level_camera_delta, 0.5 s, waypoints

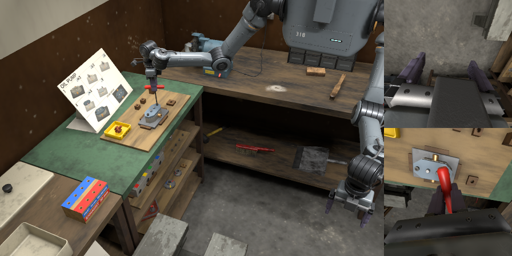R -232 863 1398, 1 100 0, 3 0 100, 18. L 444 882 617, 0 100 0, -85 0 52, 94. Base. Camera 1044, -3 63 78, 100 5 0

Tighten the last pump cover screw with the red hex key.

R498483496500480501483 L500500500 B500500500
